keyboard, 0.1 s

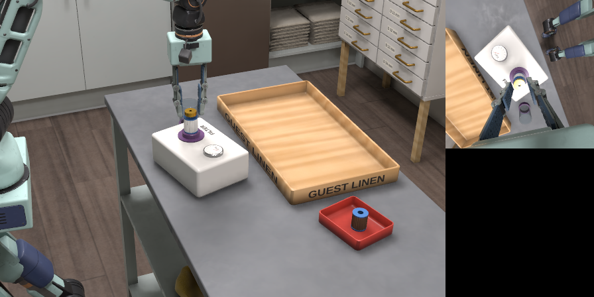R -76 807 1495, -1 100 0, -98 -1 -20, 38. Base. Camera 974, 0 53 85, 100 0 0

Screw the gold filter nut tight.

> q12
